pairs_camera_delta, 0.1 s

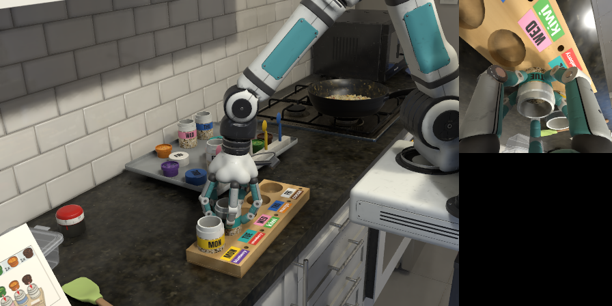R -3 135 1105, -10 94 33, -51 24 -83, 52, tips 0 -35 146, 34 -10 147, 19 28 147, -20 27 146, -32 -11 146. Base. Camera 616, -4 -92 -38

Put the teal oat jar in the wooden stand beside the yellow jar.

position x=+0 y=+5 z=+2 rotation rx=+0.0 ry=+0.0 rz=-0.1 grip=-15 thumb thumb_x=+0 thumb_y=+15 thumb_z=-6 index index_x=-20 index_y=+7 index_z=-8 middle middle_x=-14 middle_y=-17 middle_z=-9 ring ring_x=+11 ring_y=-15 ring_z=-7 little little_x=+19 little_y=+7 little_z=-9 | base forward=+0 left=+0 turn_left=+0.0
